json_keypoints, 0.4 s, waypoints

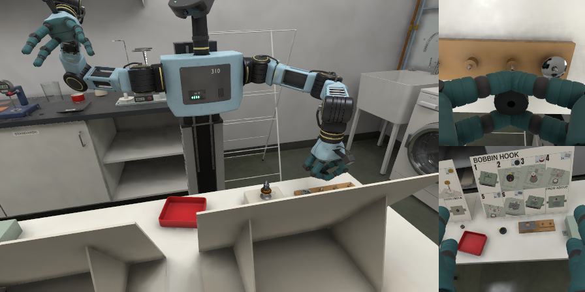R 316 -403 445, 86 1 -51, -7 -99 -14, 112, tips 19 -66 131, 19 66 131, -19 66 131, -19 -66 131. L 529 258 61, -1 0 -100, -4 -100 0, 0, tips 19 4 108, 19 -4 109, -19 -4 108, -19 3 108. Base. Camera 1021 -173 485, -87 20 -46, 25 97 -4
{"right": {"points": [212.7, -404.9, 506.4, 320.3, -338.3, 454.0, 311.3, -468.4, 435.8], "thumb": [18.6, -65.8, 131.2], "index": [18.6, 65.7, 131.2], "middle": [-18.6, 65.7, 131.2], "ring": [-18.6, -65.7, 131.2]}, "left": {"points": [530.1, 258.3, 180.6, 529.0, 248.3, 60.6, 529.9, 268.3, 60.6], "thumb": [18.6, 3.5, 108.0], "index": [18.6, -4.3, 108.6], "middle": [-18.6, -3.8, 108.4], "ring": [-18.6, 2.9, 107.8]}, "base": [0.0, 0.0, 0.000]}

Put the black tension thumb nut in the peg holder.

{"right": {"points": [213.0, -404.7, 506.4, 320.5, -338.2, 454.0, 311.6, -468.3, 435.8]}, "left": {"points": [533.9, 259.6, 141.7, 533.5, 249.1, 21.8, 534.5, 269.1, 21.7], "thumb": [18.6, 1.6, 106.4], "index": [18.6, -0.3, 106.6], "middle": [-18.6, -1.6, 106.4], "ring": [-18.6, 0.9, 106.8]}, "base": [-0.1, 0.0, 0.000]}
